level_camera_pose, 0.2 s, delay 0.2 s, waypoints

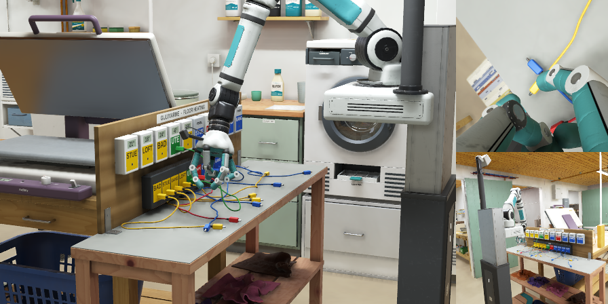R -53 442 1933, -17 90 -41, 44 44 78, 39, tips 0 28 101, 19 -6 147, 16 22 108, -16 22 108, -19 -6 146. Base. Camera 562, 0 18 98, 100 0 0
R487610733483590459544544578039t500500500i500500500m500500500r500500500l500500500 B500500500

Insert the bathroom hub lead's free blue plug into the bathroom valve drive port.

R484625727490590458524543587039r500500499l499500500
